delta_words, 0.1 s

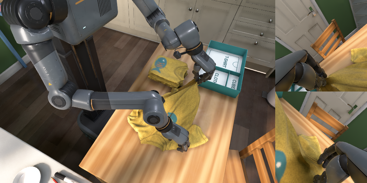R 153 709 271, 1 100 0, 92 -1 -39, 28, tips 16 25 123, 26 69 125, 6 69 124, -15 69 121. L 260 568 487, 0 100 -1, -87 1 49, 0, tips 15 -39 124, 24 -51 125, 6 -52 125, -13 -47 120. Base. Camera 1541, -1 80 60, 100 1 0

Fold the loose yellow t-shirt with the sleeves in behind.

R down 1 tipaway 0 open 1t500500500i500500500m500500500r500500500 L right 0 open 1t506468485i498519491m500510494r499500500 B500500500
